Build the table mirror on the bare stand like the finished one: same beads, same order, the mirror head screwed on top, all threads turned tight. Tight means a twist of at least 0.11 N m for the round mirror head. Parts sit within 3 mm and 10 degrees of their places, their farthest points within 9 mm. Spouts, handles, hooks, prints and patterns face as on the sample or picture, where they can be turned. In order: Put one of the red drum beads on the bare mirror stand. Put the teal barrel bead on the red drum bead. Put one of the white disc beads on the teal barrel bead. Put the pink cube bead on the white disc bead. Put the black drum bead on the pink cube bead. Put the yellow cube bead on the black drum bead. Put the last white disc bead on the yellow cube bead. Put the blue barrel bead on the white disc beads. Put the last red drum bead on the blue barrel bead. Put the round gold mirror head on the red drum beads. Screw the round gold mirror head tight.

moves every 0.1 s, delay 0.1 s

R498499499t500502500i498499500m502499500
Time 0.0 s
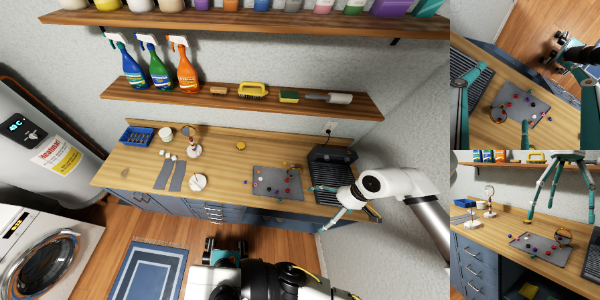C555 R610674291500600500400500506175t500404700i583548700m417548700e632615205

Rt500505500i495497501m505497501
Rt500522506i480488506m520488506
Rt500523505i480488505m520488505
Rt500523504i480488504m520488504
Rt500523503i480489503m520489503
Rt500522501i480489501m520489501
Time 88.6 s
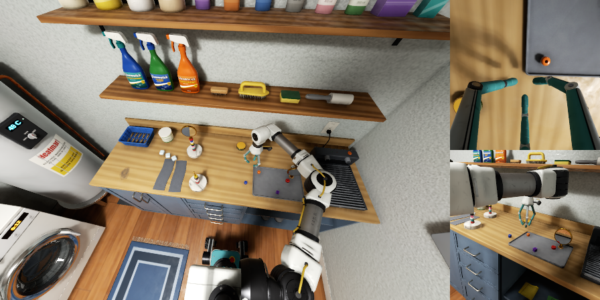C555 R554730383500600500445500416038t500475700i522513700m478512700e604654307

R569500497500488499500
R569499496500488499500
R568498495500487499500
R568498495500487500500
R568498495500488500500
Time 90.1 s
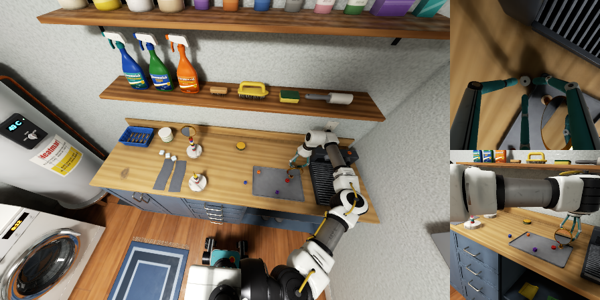C555 R622733381500600500483500401038t500475700i522513700m478512700e622657291

hold
hold
hold
R498498498
R497497498
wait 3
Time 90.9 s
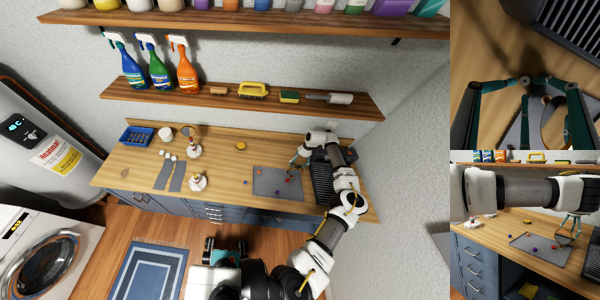C555 R622733381500600500483500401038t500475700i522513700m478512700e622657291

R499509499
R500520499
R499525499
R499522499
R499512499
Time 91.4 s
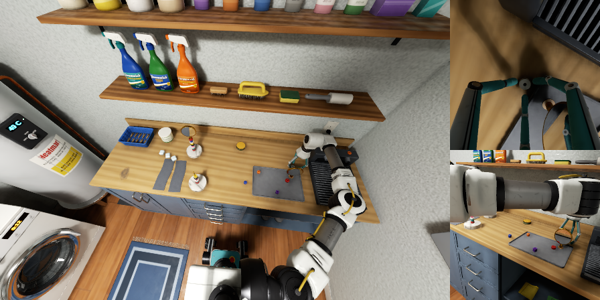C555 R622739381500600500483500401038t500475700i522513700m478512700e622660291

R499505498
hold
hold
hold
Rt500505500i495497500m505498500
hold
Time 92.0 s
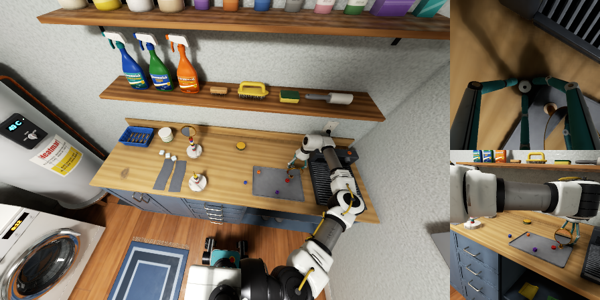C555 R622742381500600500483500401037t500475700i522513700m478512700e622661291

Rt500505500i495497500m505498500
Rt500505500i495497500m504497500
Rt500505498i494497498m505497498
Rt500510496i487492495m512493495
Rt500515495i480488492m520488492
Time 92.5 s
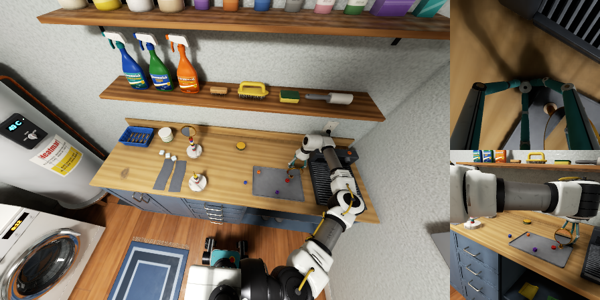C555 R622742381500600500483500401023t500482699i516509699m484509699e622661291

Rt500513496i483490493m518490493
R497492499t500509497i487493495m514492495
R494481499e498491502
R484471499500502499500i486493495m514491495
R469467497500504499500
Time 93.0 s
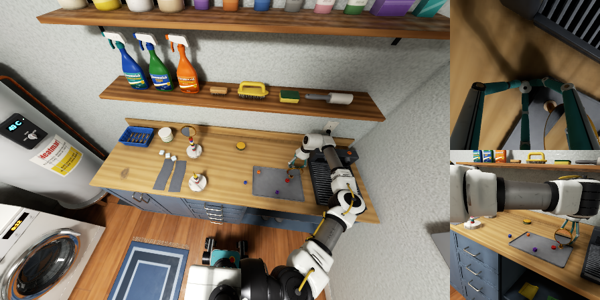C555 R621739381500600500483500401022t500484698i515508699m485509699e622660291

R453471497500506500500
R441479497500507500500
R434487496499508500500
R431493496500508500500
R430496496500508500500
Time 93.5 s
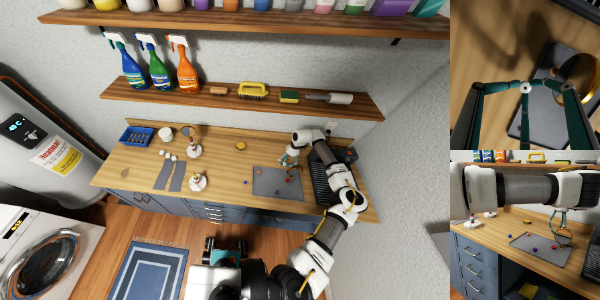C555 R600730380500600500474500403022t500483698i515508699m485509699e621655292

R430498496500508501500
R430499496500508501500e481498519
R431499496500508501500
R431498496500508500500
R431498496500508500500
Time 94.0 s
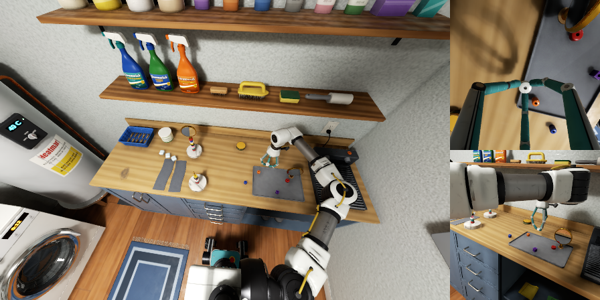C555 R571729379500600500463500407022t500483698i515508699m485509699e614653299

R431499496500508501500
R431499496500508501500
R431499496500508501500t500509498i486494495
R430498496500508500500
R430499496500508500500
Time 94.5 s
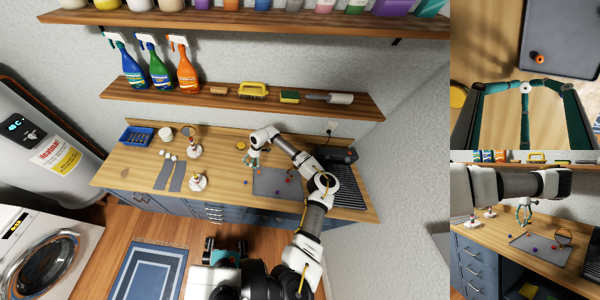C555 R542729377500600500452500412022t500483698i515509699m485509699e602653308

R430499496500508500500
R431499496500508500500e455498520
R431497496500508501500
R432494494500508501500
R432491492500508501500
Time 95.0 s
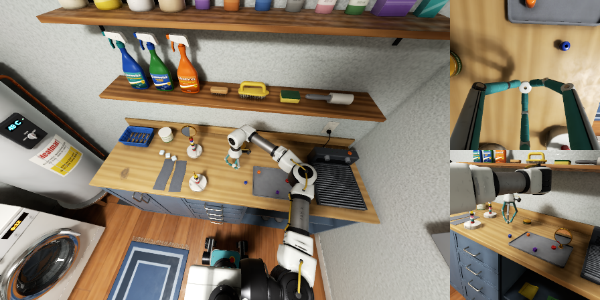C555 R513729375500600500441500419022t500483699i515509699m484509699e583652317

R434485489501508500500
R436479486501508500500
R440472482501508500500
R444466478500508500500
R448461476500508500500m515493494
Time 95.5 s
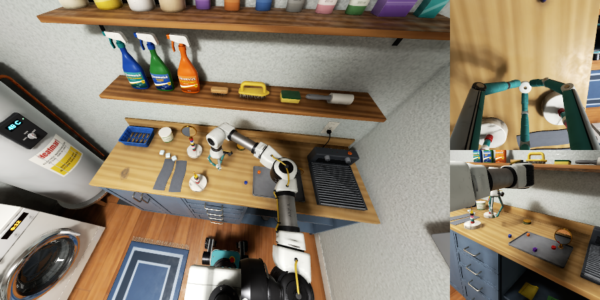C555 R486721370500600500432500427022t500483699i515509699m484509699e563649322

R453456473500509500500
R458453471500508500500
R463451470500508500500
R466453471500507500500
R468458472500507500500
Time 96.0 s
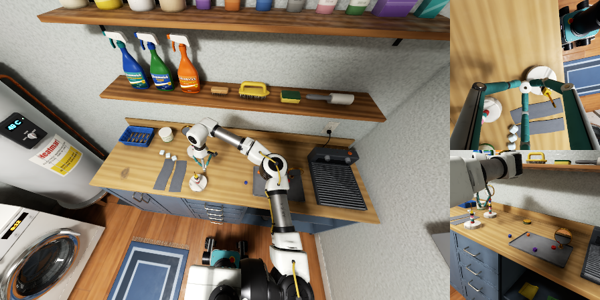C555 R468702358500600500424500435022t500484699i515509699m485509699e550639321

R470468474500506500500
R473481477500505500500
R479496481499504500500
R487507488
R493511494
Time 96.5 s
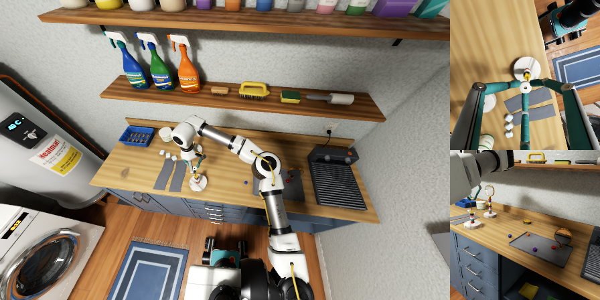C555 R457693349500600500419500442022t500484699i515509699m485509699e541632319

hold
hold
hold
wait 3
R500500499
hold
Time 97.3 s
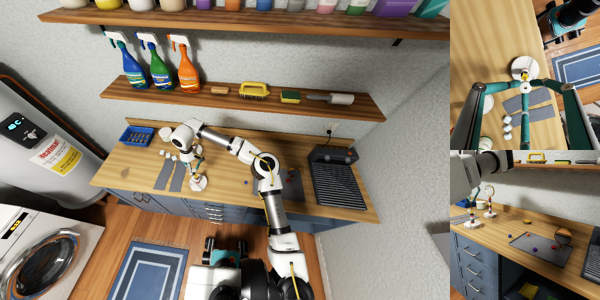C555 R456695348500600500418500442022t500484699i515509699m485509699e540633319

hold
R499500499
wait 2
R499500499
R499501498
R499503498
R499504499
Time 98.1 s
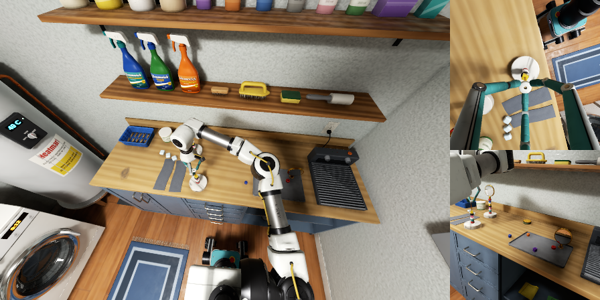C555 R456696348500600500418500442022t500484699i515509699m485509699e540634319

R500506499
R499506499
R499506499
Rm515492495
R499501498
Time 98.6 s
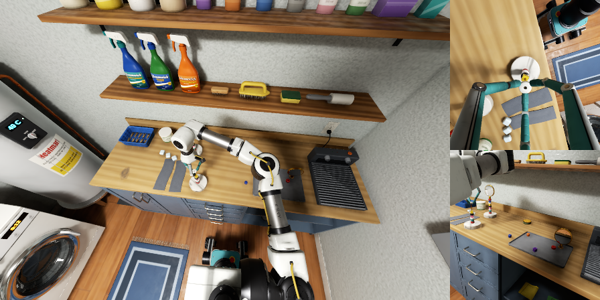C555 R456699348500600500418500442022t500484699i515509699m485509699e540635320

hold
hold
hold
R499509499
R499518499
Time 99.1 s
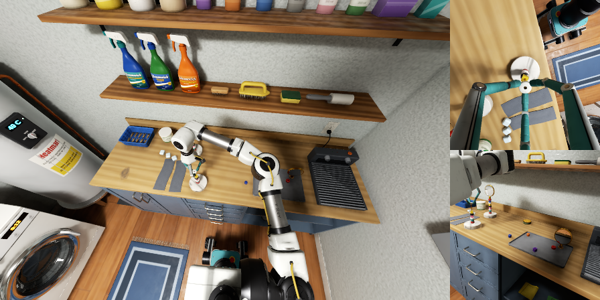C555 R456699348500600500418500442022t500484699i515509699m485509699e540635320

R499525499
R499525500
R499521499
R499517499
R499510498t499509497i486494495m516491494
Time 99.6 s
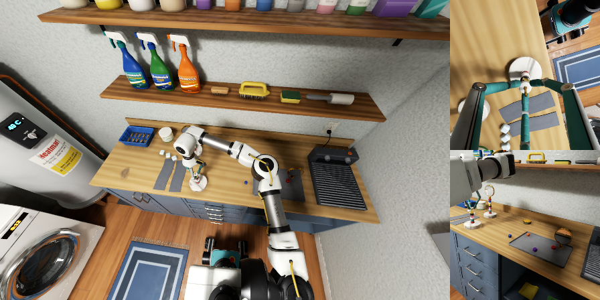C555 R456709348500600500418500442022t500484699i515509699m485509699e541640321

R499505499
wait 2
R499499499
hold
Rt500504499i493497498m508496498
Rt500499500i500500501m500500501
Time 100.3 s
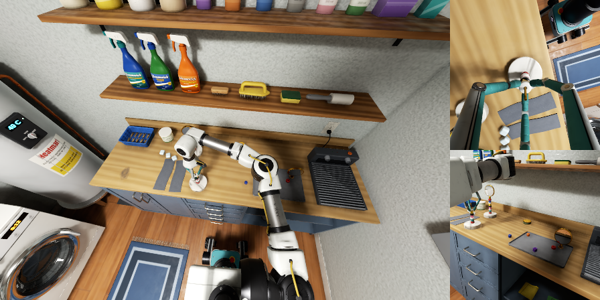C555 R456711348500600500418500442022t500484698i515509699m485509699e541641321

Ri501500500m499500500
Rt500499500i501501500m499501500
Rt500498500i501501499m499501499
Rt500497500i502501500m498501500
Rt500495500i505502500m496502500
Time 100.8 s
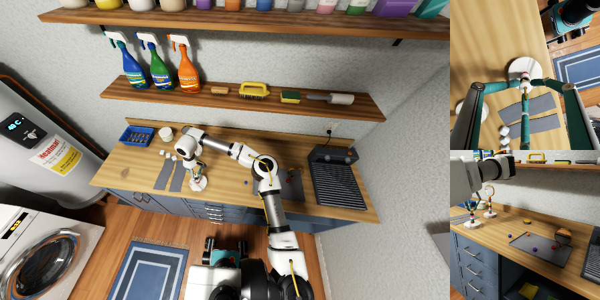C555 R456711348500600500418500442027t500481699i517510699m482511699e541641321

Rt500495500
hold
Rt500498501i501501500
R499495499m499500500
R499487499
R501477500
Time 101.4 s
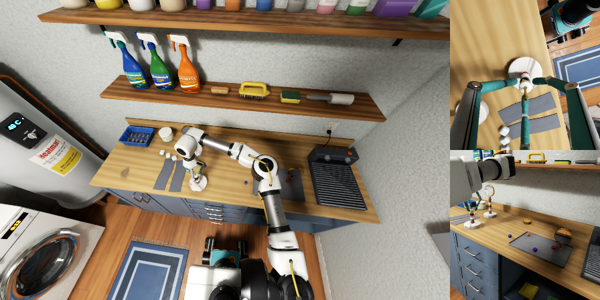C555 R456711348500600500418500442037t500475700i521513699m479512699e541641321

R505467502
R517470508
R534481516
R548498523
R555511527
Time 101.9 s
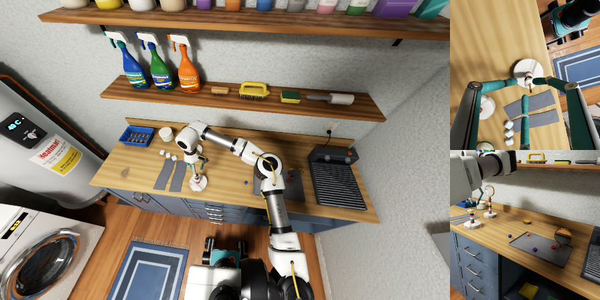C555 R462700351500600500418500442038t500475700i521513699m478512699e545636320

R556519526
R556522523
R557523517
R558525511
R559525504
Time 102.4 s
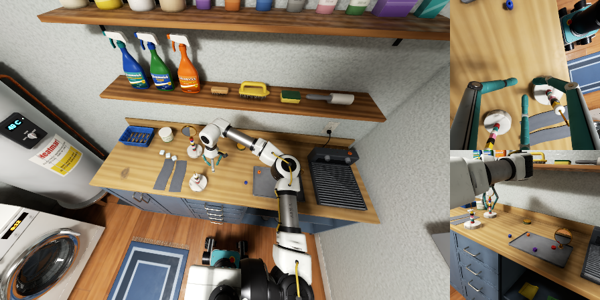C555 R488709362500600500418500442038t500475700i521513699m478512699e569642320

R559525497
R558525490
R557524483
R554523478e553511478
R552522475e550509476
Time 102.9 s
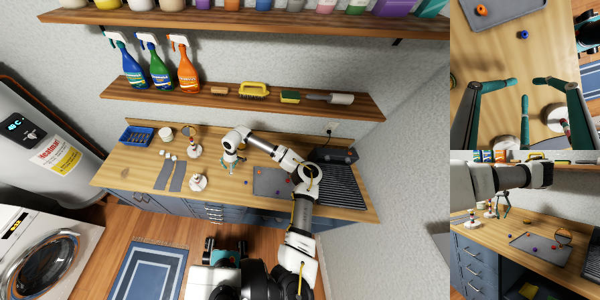C555 R513720360500600500418500442038t500475700i521513699m478512699e592648313

R547520476
R541519478
R534518482
R527517485
R519513489
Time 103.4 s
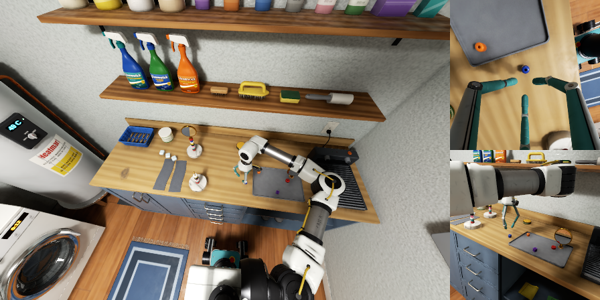C555 R530728352500600500418500442038t500475700i521513699m478512699e606651306

R510507493
R503502497
hold
hold
R498510499t500503500i498499500m502499500
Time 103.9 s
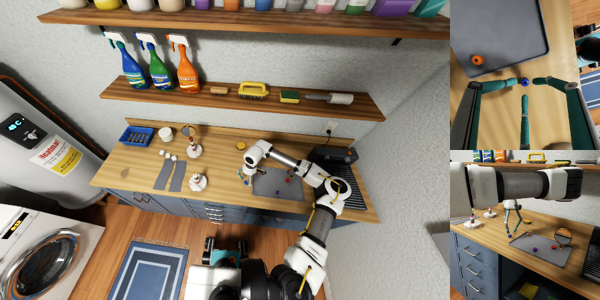C555 R535732350500600500418500442038t500475700i521513699m478512699e610652303

R497521500t500504499i496497499m504498499
R497527500t500509497i489493497m511494497
R497523500t500502500i498499500m502499500
R499514499t500498501i503502501m498501501
Rm495503502
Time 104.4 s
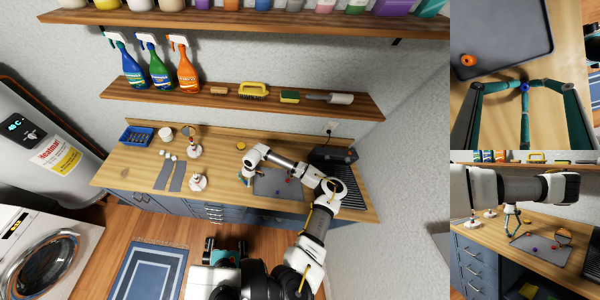C555 R535740350500600499418500442024t500481699i515509698m484509698e609656303

hold
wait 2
Rt500505500i496497500m504498500
Ri492495500
Rt500505500i496498500m504497500
Rt500505500i496498500m504497500
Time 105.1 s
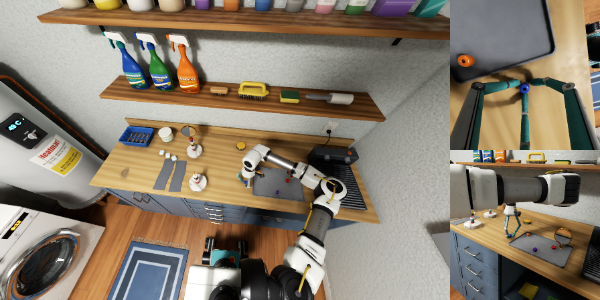C555 R535741350500600500418500442024t500482699i516509699m484510700e610657303

Rt500501500i499500500m501500500
Rt500506498i492495497m508496497
Rt500511496i484491494m516491494
Rt500516494i479488491m521488491
R497492499
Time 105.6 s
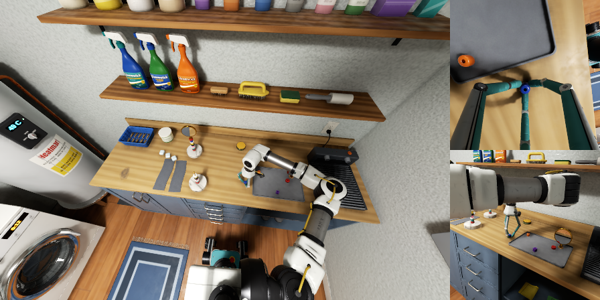C555 R535741350500600500418500442016t500486699i512506699m487508699e610657303

R495480499t500514495i481490492m520488491
R486467499i480491492
R475457499m519487491
R461454499e474476516
R449455499
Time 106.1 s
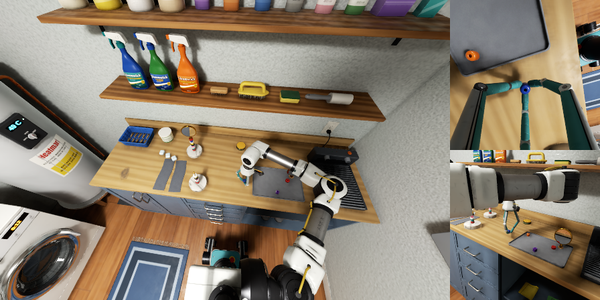C555 R529730350500600500418500442015t500487698i511506699m487508699e605651306

R441459498
R438463498
R436466498
R435467498
R435468498
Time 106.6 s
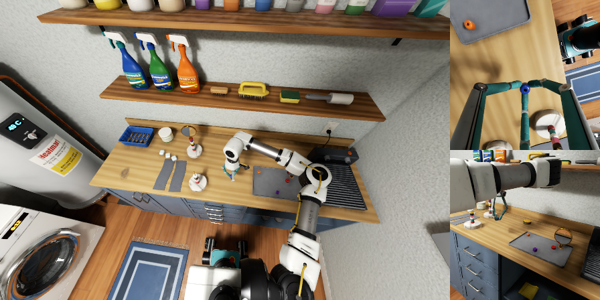C555 R508715349500600500418500442015t500487698i511506699m487508699e589644314

R435468498
R436468498
R436469498
R438471498
R442473498501501501500
